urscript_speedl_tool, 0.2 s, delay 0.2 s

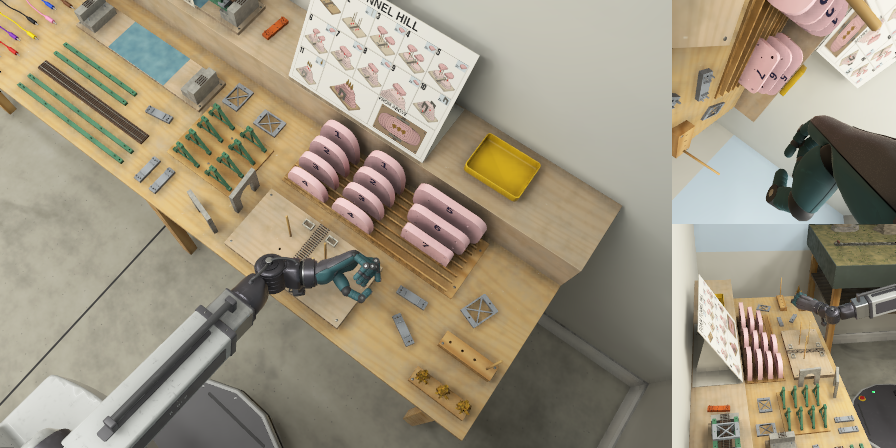R 92 1204 315, 81 -1 -59, 59 -2 81, 6, tips 18 30 104, 18 65 105, 6 36 87, -9 31 79, -18 32 70. Base. Camera 1386, 0 93 36, 100 0 0

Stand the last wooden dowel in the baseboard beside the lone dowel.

speedl(in_tool([0.071, 0.053, 0.286, 0.15, 0.01, -0.02]), a=5)
rq_move(239)
set_thumb([0.000, 0.000, 0.000])
set_index([0.000, 0.000, 0.000])
set_middle([0.000, 0.000, 0.000])
set_ring([0.000, 0.000, 0.000])
set_little([0.000, 0.000, 0.000])
set_base([0.000, 0.000, 0.00])
